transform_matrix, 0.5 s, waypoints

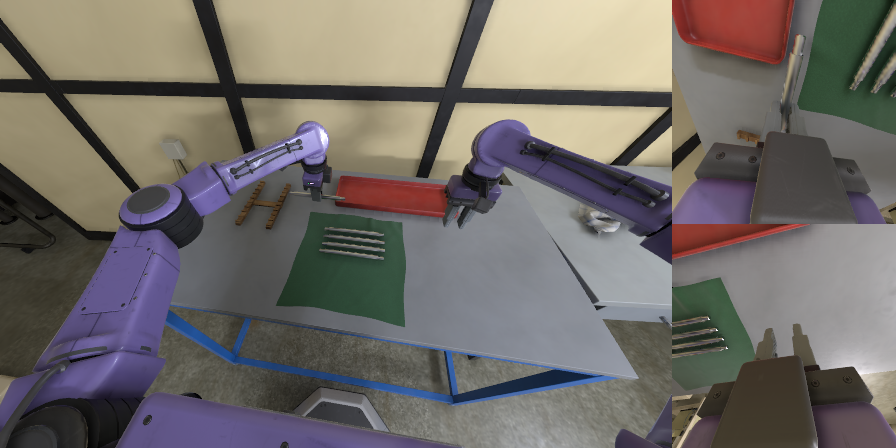R 552 -233 111, 0 0 -100, -2 -100 0, 26. L 658 144 63, 18 3 -98, -98 2 -18, 13. Base. Head 8 48. Camera 129 11 529, 66 9 -74, 14 -99 0
right matrix: 1.000 -0.018 -0.002 0.552 -0.018 -1.000 0.002 -0.233 -0.002 -0.002 -1.000 0.111; gripper: 0.026
left matrix: -0.016 -0.984 0.178 0.658 -0.999 0.021 0.029 0.144 -0.033 -0.178 -0.984 0.063; gripper: 0.013
base: 0.000 0.000 0.000
head: 0.138 0.837

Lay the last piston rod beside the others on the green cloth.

left matrix: -0.020 -1.000 0.019 0.599 -0.999 0.021 0.032 0.024 -0.033 -0.018 -0.999 0.048; gripper: 0.006
head: 0.138 0.836
